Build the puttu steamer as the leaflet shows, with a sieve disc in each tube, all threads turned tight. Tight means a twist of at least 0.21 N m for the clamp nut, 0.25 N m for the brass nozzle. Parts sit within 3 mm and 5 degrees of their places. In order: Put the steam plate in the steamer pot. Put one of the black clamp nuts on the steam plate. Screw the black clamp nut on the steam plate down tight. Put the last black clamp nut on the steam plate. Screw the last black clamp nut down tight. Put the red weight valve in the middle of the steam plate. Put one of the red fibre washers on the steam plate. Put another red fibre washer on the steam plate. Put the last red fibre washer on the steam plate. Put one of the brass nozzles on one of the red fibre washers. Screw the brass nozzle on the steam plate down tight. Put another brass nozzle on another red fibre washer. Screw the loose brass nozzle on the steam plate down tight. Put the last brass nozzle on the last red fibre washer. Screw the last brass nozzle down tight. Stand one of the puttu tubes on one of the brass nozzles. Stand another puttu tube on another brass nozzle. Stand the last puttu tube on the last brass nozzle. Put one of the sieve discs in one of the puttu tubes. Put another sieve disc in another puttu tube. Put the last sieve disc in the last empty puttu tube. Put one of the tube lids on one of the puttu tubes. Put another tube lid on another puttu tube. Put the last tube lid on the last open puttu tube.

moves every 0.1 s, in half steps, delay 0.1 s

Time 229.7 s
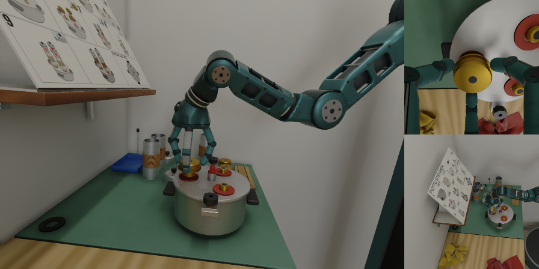C514 R495550374501600500591500458053t500466653i531518653m470517653e574512377

R500502502500472500500t500502499i499499499m502499499
Rt500505498i494497498m507496498
R500502500500508500500t500509497i490494497m512493496
R500502500500544500500t500510497i487493496m514492495
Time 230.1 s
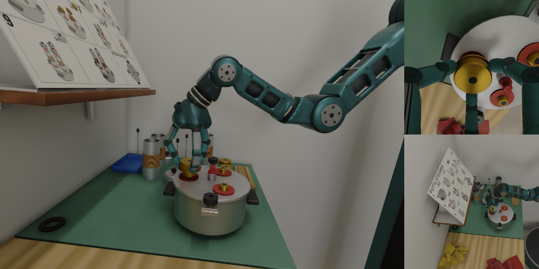C514 R495550374500600500597500477050t500469652i530517652m471517653e575513378

R500500500500582500500
R500500500500604500500
R500500500500610500500
R500500498500610500500
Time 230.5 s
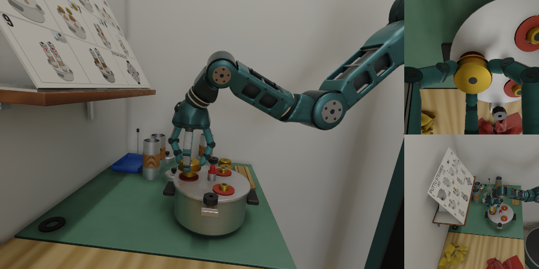C514 R495550375500600500576500436048t500469652i529517652m471517652e571510374

R500500498502610500500
R498500498502610498500
R498500498500604498500t500507498i491495497m510494496
R498498498500568500500t500502499i497498499m503498499
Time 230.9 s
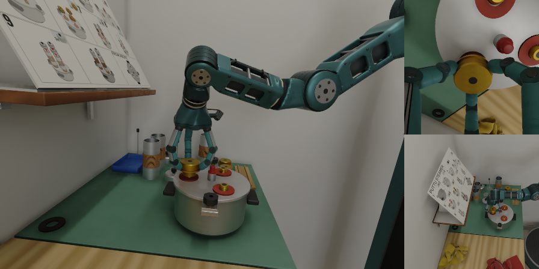C514 R495551375500600500500500400048t500469652i529517652m472516652e558493370

R498498498500528500500t500499500i501500500m499500500
Rt500499500m499501500
R498500498500492500500t500499500i501501500m498501500
R498500498500454500500t500498500i502501500m498501500
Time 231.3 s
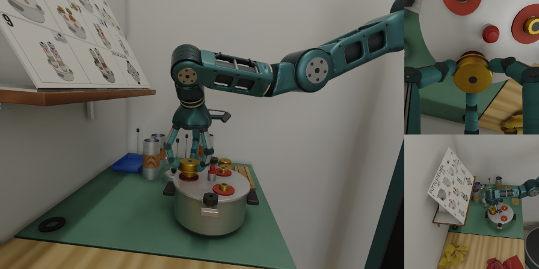C514 R495550375500600500479500402052t500467652i531518652m470517652e557490370

R500500498498416500500t500497500i503502500m497502500
R502500500500396498500t500497500
R502500500500390500500i501501500
R502500500500390500500t500498500i499500500
